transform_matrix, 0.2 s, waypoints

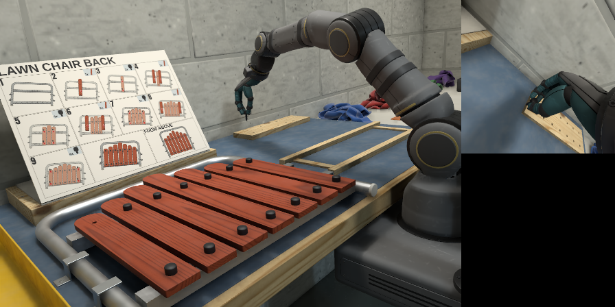R 641 -78 101, 0 0 -100, 100 -8 0, 9, tips 13 28 104, 20 49 105, 5 50 105. Base. Camera -165 706 289, 72 -63 -27, -68 -73 -10
matrix: 0.077 0.997 0.005 0.641 0.997 -0.077 0.000 -0.078 0.000 0.005 -1.000 0.101; gripper: 0.009; thumb: 0.013 0.028 0.104; index: 0.020 0.049 0.105; middle: 0.005 0.050 0.105
base: 0.000 0.000 0.000

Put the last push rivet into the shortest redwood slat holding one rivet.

matrix: -0.072 0.997 -0.007 0.605 0.997 0.072 0.005 -0.012 0.005 -0.007 -1.000 0.102; gripper: 0.000; thumb: 0.013 0.036 0.102; index: 0.019 0.046 0.104; middle: 0.005 0.047 0.104
